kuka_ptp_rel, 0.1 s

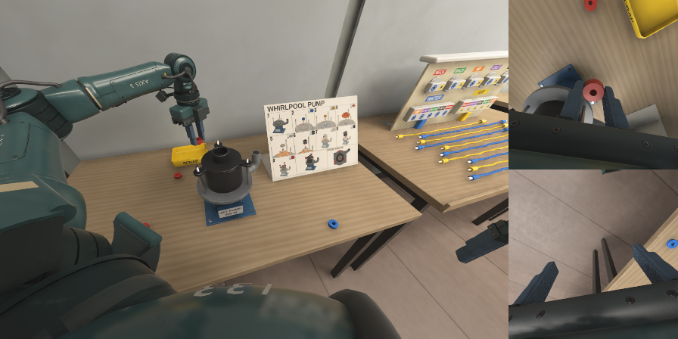R joints -27 133 25 119 -60 66 -138, 383 -279 205, 0 0 -100, 0 100 0, 110. L joints 108 72 -100 90 -85 97 110, 449 445 206, 0 0 -100, 100 3 0, 29. Torso joints 329. Base. Head 29 41. Camera 103 40 505, 66 36 -66, 48 -88 0

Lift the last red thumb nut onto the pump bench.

L: PTP_REL {A1 -3.10, A2 0.56, A3 -0.80, A4 -2.03, A5 -0.72, A6 -3.64, A7 -7.99}
L: GRIP(16.4)
